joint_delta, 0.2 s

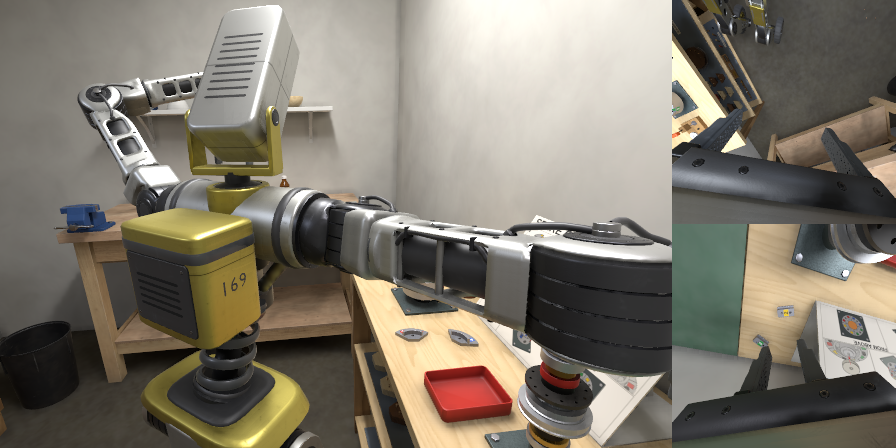R joints 76 124 -84 95 98 -74 -4, 179 -649 150, 15 -7 -99, 42 91 0, 36. L joints -3 131 30 101 136 -101 29, 331 316 411, 0 0 -100, 0 100 0, 110. Torso joints 435. Base. Camera -373 -436 509, 82 49 -28, 51 -86 -3

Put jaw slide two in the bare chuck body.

R563499427477537528194500 L500499499503499503501500 T502 B500500500
